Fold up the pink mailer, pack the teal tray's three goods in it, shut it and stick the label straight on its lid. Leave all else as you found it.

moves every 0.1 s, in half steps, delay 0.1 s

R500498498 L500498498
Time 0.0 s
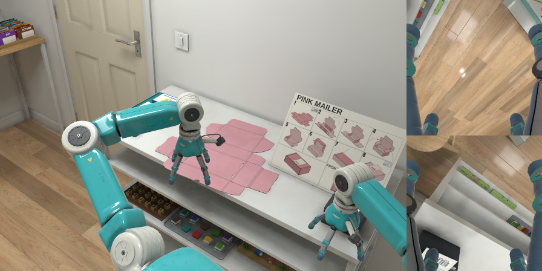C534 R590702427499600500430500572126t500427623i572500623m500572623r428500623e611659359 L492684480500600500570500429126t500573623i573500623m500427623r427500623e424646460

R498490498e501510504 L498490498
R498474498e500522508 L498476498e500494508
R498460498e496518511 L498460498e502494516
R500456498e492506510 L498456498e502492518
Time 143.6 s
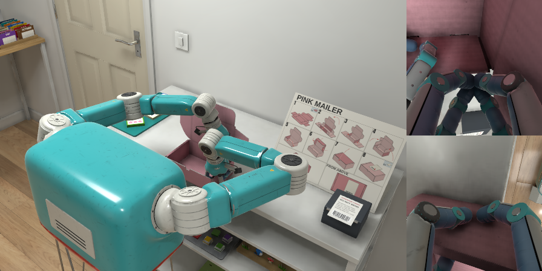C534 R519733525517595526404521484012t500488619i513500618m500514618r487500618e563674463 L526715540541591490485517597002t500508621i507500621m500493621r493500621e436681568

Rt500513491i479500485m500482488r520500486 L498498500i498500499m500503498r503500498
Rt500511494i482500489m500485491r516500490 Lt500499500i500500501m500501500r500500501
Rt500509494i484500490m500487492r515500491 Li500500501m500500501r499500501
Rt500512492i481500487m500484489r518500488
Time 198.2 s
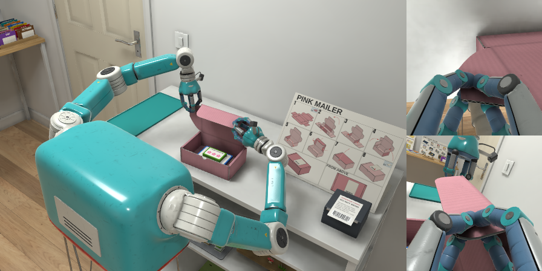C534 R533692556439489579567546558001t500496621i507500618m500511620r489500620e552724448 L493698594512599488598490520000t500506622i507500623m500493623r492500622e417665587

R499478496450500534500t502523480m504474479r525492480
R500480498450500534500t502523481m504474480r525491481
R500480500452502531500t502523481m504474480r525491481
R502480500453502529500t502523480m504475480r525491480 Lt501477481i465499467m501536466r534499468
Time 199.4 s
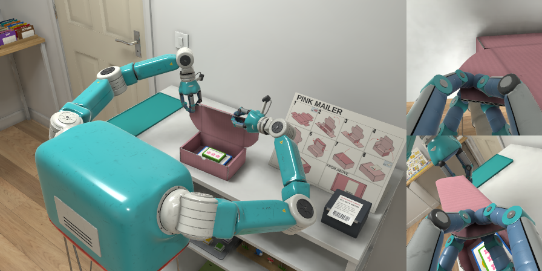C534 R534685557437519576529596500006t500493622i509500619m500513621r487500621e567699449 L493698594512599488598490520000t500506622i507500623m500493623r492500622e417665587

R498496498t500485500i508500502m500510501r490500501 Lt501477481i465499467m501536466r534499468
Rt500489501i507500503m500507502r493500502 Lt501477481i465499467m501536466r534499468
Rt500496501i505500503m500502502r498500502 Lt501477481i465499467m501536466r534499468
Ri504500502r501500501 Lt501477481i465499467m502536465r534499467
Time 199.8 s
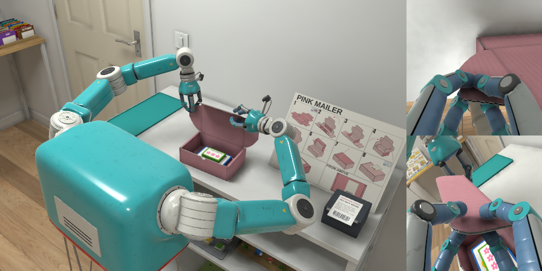C534 R534685557437519576529596500028t500479622i517500621m500521622r478500622e567699449 L492698594512599488598490520000t500506622i507500623m500493623r492500622e417665587

Li465499468m502536466r534499468
Lt501477482i465499468m502536466r534499468
R509492486497500503500t500498500i503500500m500501499r499500500 Lt501477482i465498468m502536466r534498468
R530484462491500506500m500502500 Lt501477481i465498467m502536465r534498467
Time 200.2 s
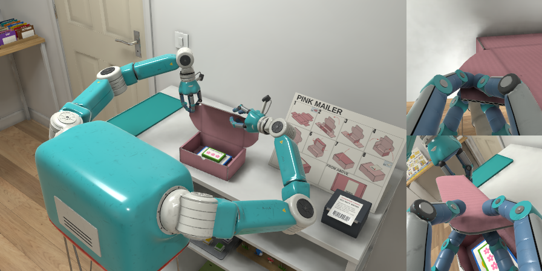C534 R534685557437519575529596500028t500479623i520500623m500521623r479500623e567699449 L493698594512599488598490520000t500506622i507500623m500493623r492500622e417665587

R545482455476504501500t500498500r498500500 Lt501477481i465498467m502536465r534498467
R546486467449512493500 Lt501477481i465498467m502536465r534498467
R543492482429518487500t500499500i501500500m500501500 Lt501477482i465498468m502536466r534498468
R541496491423520485500r499500500 Lt501477482i465498468m502536466r534498468
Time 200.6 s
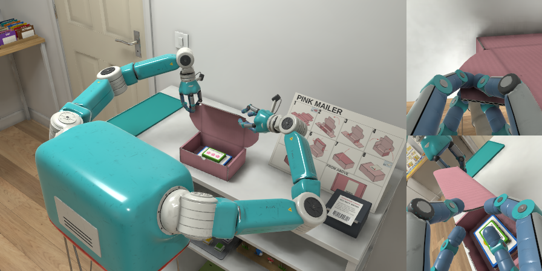C534 R542683549440535572529593478032t500477623i523500623m500523623r477500623e572689443 L493698594512599488598490520000t500506622i507500623m500493623r492500622e417665587

R536498498424522482500 Lt501477482i465498468m502536466r534498468
R530502504426524480500 Lt501477481i465498467m502536465r534498467
R519508510432524479500t500499500i501500500m500501500r499500500 Lt501477481i465498467m502536465r534498467
R510512516435526476500 Lt501477482i465498468m502536466r534498468
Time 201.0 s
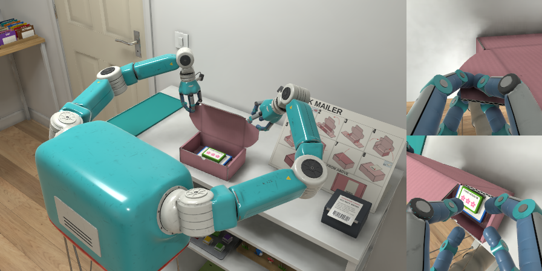C534 R551684548458578547530561427033t500476623i523500623m500523623r476500623e570665455 L493698594512599488598490520000t500506622i507500623m500493623r492500622e417665587

R503516522441526475500 Lt501477482i465498467m502536466r534498468
R499516523450524477500 Lt501477482i465498467m502536466r534498468
R499510515465518481500 Lt501477482i465498467m502536466r534498468
R499502504 Lt501477482i465498467m502536466r534498468
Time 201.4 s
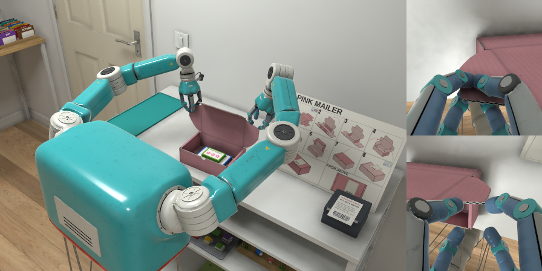C534 R553689552479597513521517404035t500475623i524500623m500524623r476500623e554654476 L492698594512599488598490520000t500506622i507500623m500493623r492500622e417665587

R500500498497502497500 Lt501477482i465498467m502536466r534498468
R500498498 Lt501477482i465498467m502536466r533498468
Lt501477482i465498467m502536466r533498468
Lt501477482i465498467m502536465r533498467
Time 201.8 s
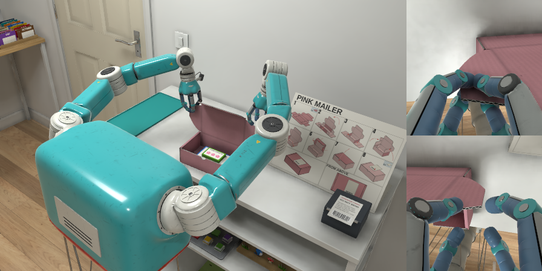C534 R554690553484598507518509402035t500475623i524500623m500524623r476500623e550652479 L493698594512599488598490520000t500506622i507500623m500493623r492500622e417665587

Lt501477482i465498467m502536466r533498468
Lt501477482i465498467m502536466r533498468
L500494498t501477482i465498467m502536465r533498468
Lt501477482i465498467m502536465r533498468
Lt501477482i465498467m502536465r533498468
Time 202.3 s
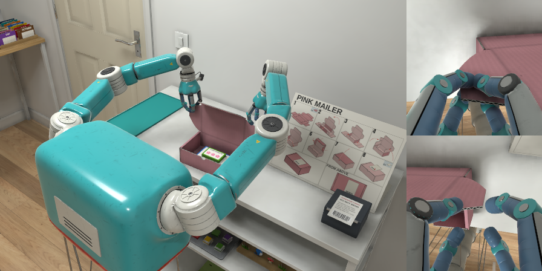C534 R554689553484598507518510402035t500475623i524500623m500524623r476500623e550652479 L493698594512599488598490520000t500506622i507500623m500493623r492500622e417665587

Lt501477482i465498467m502536465r533498468
Lt501477482i465498467m502536465r533498468
R498500498m500499500 Lt501479484i466498470m502535468r532498470
R496510501502500500500t500504499i495500498m500494498r506500498 Lt501481486i469498474m503532472r529498474
R494522501503498497500t500503500i497500500m500497500r503500500 Lt501483488i471498477m503530475r527498477
R492528502505498497500t500503499i496500499m500495499r504500499 Lt501484489i473498479m503529477r526498479
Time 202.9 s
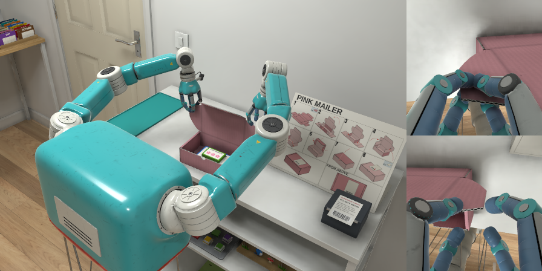C534 R553691553484598507518510402033t500476623i523500622m500523623r477500623e550653479 L493698594512599488598490520001t500507622i507500623m500493623r492500622e417665587

R492530502505500497500t500507497i490500496m500489496r510500496 Lt501485490i474498480m503527479r524498481
R495528503503500497500t500501500i500500501m500499500r501500500 Lt501485491i475498482m503527480r524498482
R494524501503498497500t500504499i495500498m500495498r505500498 Lt501486491i475498482m503526481r523498483
R494512501t500499502i503500503m500502503r498500503 Lt501486491i476498483m503525481r522498483
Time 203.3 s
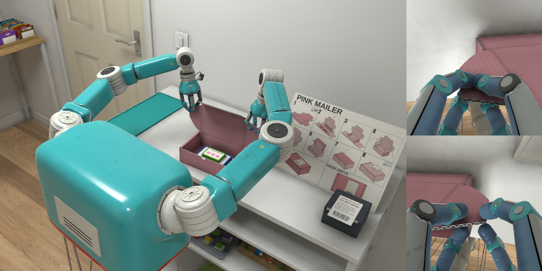C534 R552698554486599510519513403019t500482621i517500621m500515621r484500620e553657477 L493698594512599488598490520001t500507622i507500623m500493623r492500622e417665587

R498502498t500501502i499500502m500499502r500500502 Lt501486491i476498483m503525481r522498483
Rt500502502i499500502m500499502r500500502 Lt501486491i476498483m503525482r522498484
Rt500504500i496500500m500496500r504500500 Lt501486491i476498483m503525482r522498484
Rt500506500i495500500m500495500r504500500 Lt501486491i477498483m503525482r522498484
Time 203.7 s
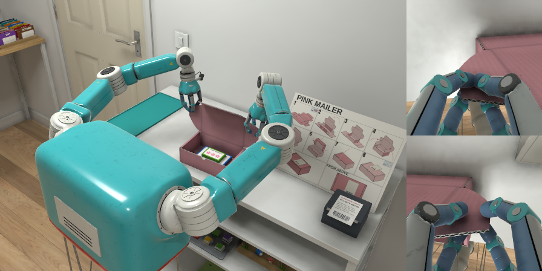C534 R552700554487599511520514403019t500483623i517500623m500515623r483500623e554658477 L493698594512598488598490520001t500507622i507500623m500493623r492500622e417665587

Rt500505500i495500500m500495500r505500500 Lt501486491i477498483m504525482r521498484
Rt500505500i495500500m500495500r504500500 Lt501486491i477498484m504524482r521498484
Rt500506500i495500500m500495500r505500500 Lt501486491i477498484m504524482r521498484
Rt500501500i495500500m500494500r505500500 Lt501487491i477498483m504524482r521498484
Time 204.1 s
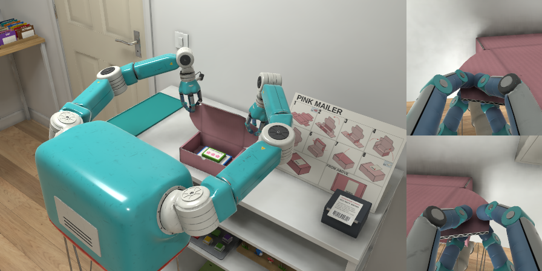C534 R552700554487599511520514403008t500489624i512500623m500510623r488500623e554658477 L493698594512598488598490520001t500507622i507500623m500493623r492500622e417665587

Rm500499499r505500500 Lt501487492i477498484m504524483r521498485
Rt500504498i497500498m500496498r502500499 Lt501487492i477498484m504524483r521498485
Rt500511495i488500493m500487493r510500494 Lt501487492i477498484m504524483r521498485
Rt500517491i479500486m500478486r519500487 Lt501487492i477498484m504524483r521498485
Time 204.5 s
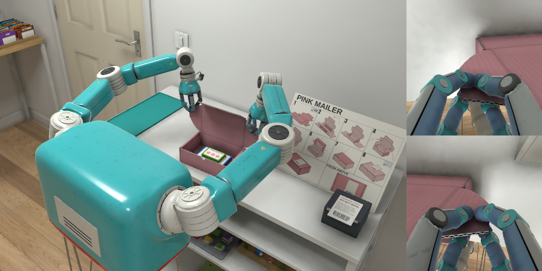C534 R552700554487599511520514403006t500489624i510500624m500509624r491500624e554658477 L493698594512599488598490520001t500507622i507500623m500492623r492500622e417665587

Rt500518489i476500483m500474482r523500484 Lt501487491i477498484m504524482r521498485
Lt501487491i477498484m504524482r521498485
R498496498500504500500 L497496497500496500500t501487492i477498484m504524483r521498485
R492496494500520502500 L495496489502480498500t501487492i477498484m504524482r521498485
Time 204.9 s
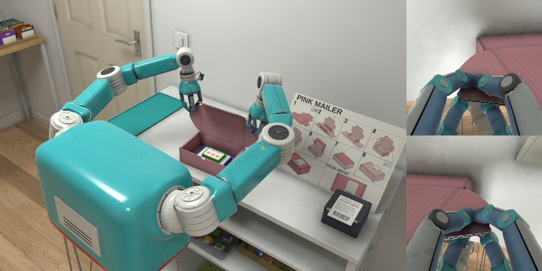C534 R552700554487599511520514403001t500492623i508500623m500507623r492500622e554658477 L493698594512598488598490520001t500507622i507500623m500492623r492500622e417665587

R487496487502538502500 L494496483503460497500t501487492i477498484m504524482r521498485
R484496483502548502500 L493496477505450497500t501487492i477498484m504524483r521498485
R482498486502552502500 L495496477505448497500t501487492i477498484m504524483r521498485
R479498488502552502500 L495498477503448495500t501487492i477498484m504524483r521498485
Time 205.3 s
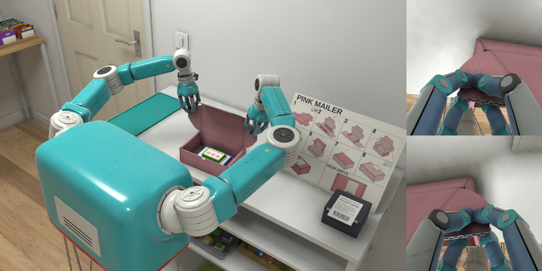C534 R550700552490598515495514401001t500492623i508500623m500507623r492500622e558658473 L491698591516599495589488544001t500507622i507500623m500493623r492500622e413665588

R477496491500552502500 L497498476501446496500t501487492i477498484m504524483r521498485
R476496493500554502500 L501496475500446498500t501487492i477498484m504524483r521498485
R476496493502554502500 L503496477498446498500t501486492i477498484m504524483r521498485
R476496495503552503500 L505496476498446498500t501486492i477498484m504524483r521498485
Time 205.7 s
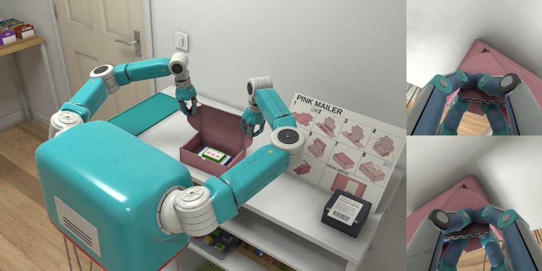C534 R546700550496598518457514411001t500492623i508500623m500507623r493500622e560656469 L491698587518598504565485575001t500507622i507500623m500493623r492500622e410664589

R475496498503552503500 L507496476500448498500t501486491i477498483m504524482r521498485
R473496500502552502500 L509496475500448498500t501486491i477498484m504524483r521498485
R473498500502552500500 L509496475500446498500t501486491i477498484m504524483r521498486
R473498500504552499500 L511498477503448495500t501486491i477498484m504524483r521498486
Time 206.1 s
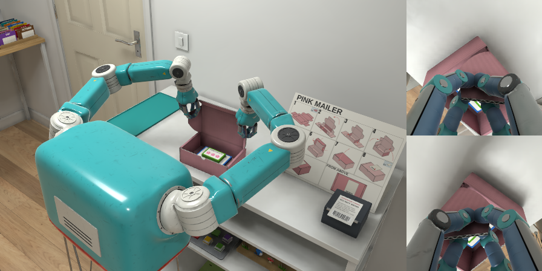C534 R542700549502598520425515435001t500492623i508500623m500507623r493500622e559654469 L492698583517598510530485594001t500507623i507500623m500493623r492500622e413663588

R473500500508552500500 L511500475505448495500t501486491i477498484m504524483r521498485
R474500502510552500500 L511500475505448493500t501486491i477498484m504524483r521498485
R473502500512550497500 L511502475506450490500t501486491i477498484m504524483r521498485
R471510490521536491500 L502510471515464484500t501486491i477498484m504524483r521498485
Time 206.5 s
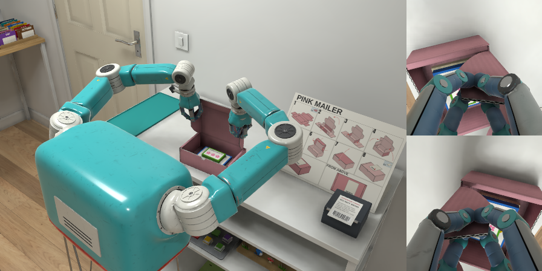C534 R537701549511597522406518471001t500492623i508500623m500507623r492500622e558652471 L494699579515597519490482598001t500507623i507500623m500493623r492500622e417662587

R471520480529520483500 L492520465528478479500t501486491i477498484m504524483r521498485
R471530472533508476500 L485528462536490477500t501486491i477498484m504524483r521498485
R473536473535502474500 L484534465536498479500t501486491i477498484m504524483r521498485
R478538474533498474500 L485538469537502481500t501486491i477498484m504524483r521498485
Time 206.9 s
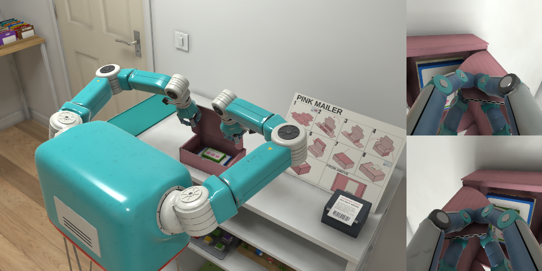C534 R533704546527588540405532494001t500493623i508500622m500507623r492500623e561652466 L493702574526588540467469589001t500507623i507500623m500493623r492500622e416663587

R483540477529496473500 L486540474535504484500t501486491i477498484m504524483r521498485
R485542481526494471500i478500485r523500483 L487540478534506486500t501486491i477498484m504524483r521498485
R488540484523494474500 L490538482532506489500t501486491i477498484m504524483r521498485
R492526492513496485500 L495524487520502496500t501486491i477498484m504524483r521498485
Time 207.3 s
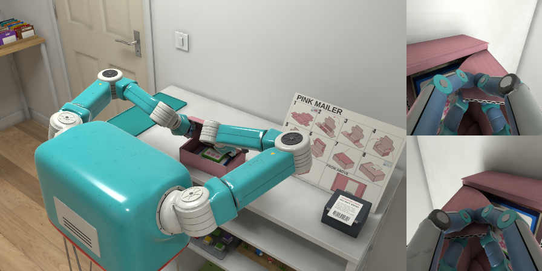C534 R530710541540567563413550503001t500493623i508500622m500507623r492500623e563657464 L490709569541567562463450578001t500507623i507500623m500493623r492500622e416669587

R496512499501500494500 L499510494t501486491i477498484m504524483r521498485
Lt502486491i477498484m504524483r521498485
Lt502486491i477498484m504524483r521498485
Rt500512493i483500490m500481488r518500488 Lt502486491i477498484m504524483r521498485
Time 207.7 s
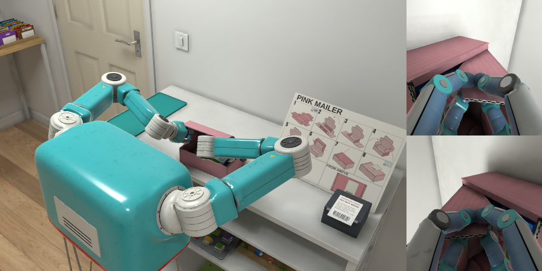C534 R529713540544559568417555505001t500493623i508500622m500507623r492500623e563660465 L489711568545559567462445574001t500507623i507500623m500493623r492500622e418671587

Rt500504498i494500497m500493497r506500497 Lt502486491i477498484m504524483r521498485
Rt500499500i501500500m500501500r499500500 Lt502486491i477498484m504524483r521498485
Rt500498500i502500500m500502500r498500500 Lt502486491i477498484m504524483r521498485
Rt500497499i503500499m500503499r497500499 Lt502486491i477498484m504524483r521498485
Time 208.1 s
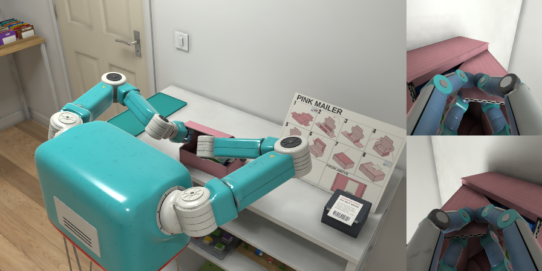C534 R529713540543559568417555505004t500491624i509500623m500508624r491500623e563660465 L489711568545559567462444574001t500507623i507500623m500493623r492500622e418671587

Rt500497499i504500499m500504499r497500499 Lt502486491i477498484m504524483r521498485
Rt500490499i511500500m500512499r490500500 Lt502486491i477498484m504524483r521498485
Rt500492500i512500500m500510500r492500501 Lt502486491i477498484m504524483r521498485
Ri511500500 Lt502486491i477498484m505524483r521498485
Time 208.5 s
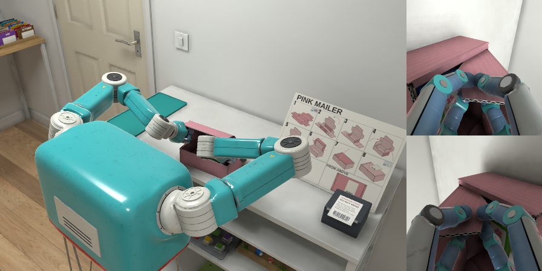C534 R529714540543560567417555505014t500485623i514500622m500513623r486500622e563660465 L489711568544559567462444574001t500507623i507500623m500493623r492500622e418671587

Ri503500500 L500504498498500502500t502486491i477498484m505524483r521498485
Ri499500501m500501500 Lt502486491i477498484m505524483r521498485
Ri497500501r499500500 L500504498t502486491i477498484m505524483r521498485
R498496498 Lt502486491i477498484m505524483r521498485
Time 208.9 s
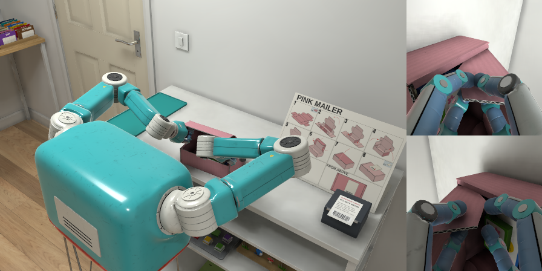C534 R529714540544560567417555505026t500480623i523500623m500520623r481500623e563660466 L489711568544559567462444574001t500507623i507500623m500493623r492500622e419671587

R486496483 Lt502486491i477498484m505524483r521498485
R476498465 Lt502486490i477498484m505524483r521498485
R474500457 Lt502486490i477498484m505524483r521498485
R478500456 Lt502486491i477498484m505524483r521498485
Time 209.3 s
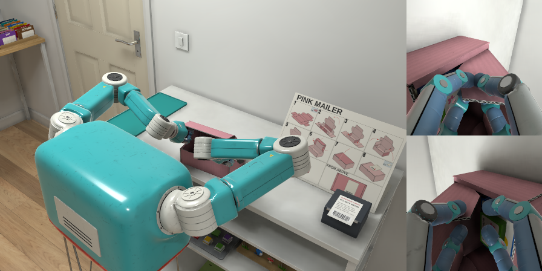C534 R526714536544560567417556504027t500480623i520500623m500520623r480500623e563661466 L489711568544560567462444574001t500507622i507500623m500493623r492500622e419671587

R497498458e509496486 Lt502486491i477498484m505524483r521498485
R524496462497498505500e525488455 Lt502486491i477498484m505524483r521498485
R549490472487492525500e549478401 Lt502486491i477498484m505524483r521498485
R562482482476484547500t500498500i502500500m500502500r498500500e549462366 Lt502486491i477498484m505524483r521498485
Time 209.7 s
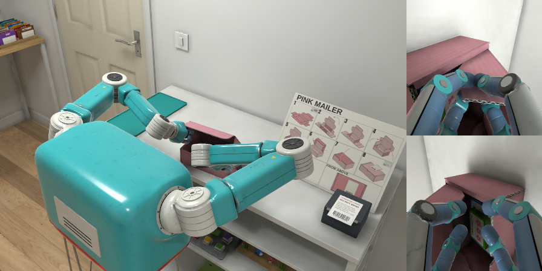C534 R526714527543561566416555504027t500480623i520500623m500520623r480500623e566660461 L489711568544560567462444574001t500507622i507500623m500493623r492500622e419671587

R558464493468486548500 Lt502486491i477498484m505524483r521498485
R543440507466490539500t500496500i504500500m500504500r496500500 Lt502486491i477498484m505524483r521498485
R519432520466496520500r496500500 Lt502486491i477498484m505524483r521498485
R502432526468500505500t500497500i504500500m500504500r496500500 Lt502486491i477498484m505524483r521498485
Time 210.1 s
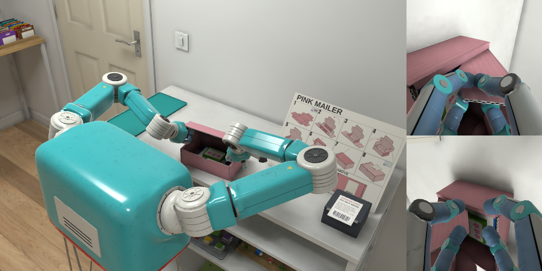C534 R537707525514584553404524487031t500477623i522500623m500522623r478500623e572650440 L489711568544560567462444574001t500507622i507500623m500493623r492500622e419671587

R494436526469502497500t500497500i504500500m500504500r496500500 Lt502486491i477498484m505524483r521498485
R490438529468504495500t500496500i504500500m500504500r496500500 Lt502486491i477498484m505524483r521498485
R480448537473504498500t500496500i504500500m500504500r495500500 Lt502486491i477498484m505524483r521498485
R466462551478502501500t500497500i503500500m500504500 Lt502486491i477498484m505523483r521498485
